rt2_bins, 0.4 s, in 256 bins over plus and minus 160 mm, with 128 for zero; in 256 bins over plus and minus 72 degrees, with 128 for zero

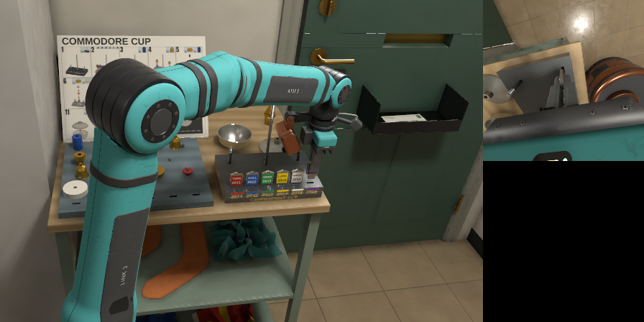R 558 -433 871, 0 0 -100, -97 -25 0, 4. Camera -502 -244 1590, 82 0 -57, 5 -100 8

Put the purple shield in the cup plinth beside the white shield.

0 129 129 114 128 128 128 255
